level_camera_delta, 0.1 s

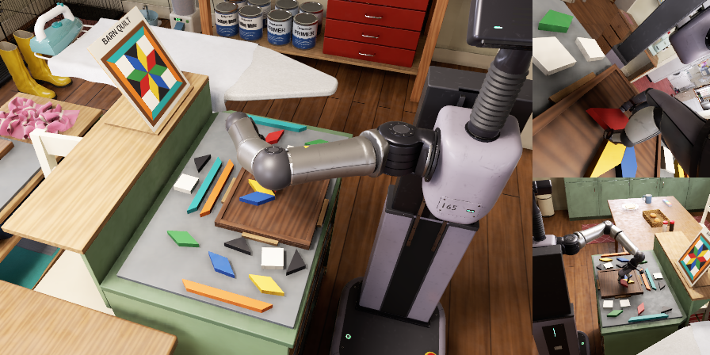R 24 935 919, 0 100 -1, 96 0 -29, 21, tips 12 16 104, 12 62 105, 5 38 53, -9 36 47. Base. Camera 1846, 0 71 70, 100 0 0

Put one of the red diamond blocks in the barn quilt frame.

R500515500500500500485t500517496i502483495m500500500r500500500 B500500500
